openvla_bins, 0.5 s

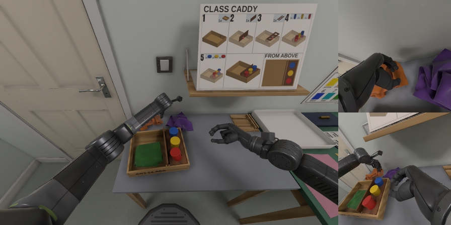R 193 105 511, -81 33 48, 8 -75 65, 19, tips 15 30 125, 24 63 125, 6 63 126, -10 41 66, -21 39 60. L -59 15 776, -1 71 71, 42 65 -64, 26, tips 15 -26 124, 24 -67 126, 7 -68 125, -10 -40 66, -21 -39 60. Base. Head 0 42. Camera 613, 0 -72 -70

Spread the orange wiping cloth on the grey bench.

128 128 128 128 128 128 49 128 128 128 128 128 128 128 128 128 128 128 128 128 128 128 128 136 135 128 125 125 68 128 128 128 128 128 128 128 128 128 128 128 128 128 128 128 128 128 128 128 128
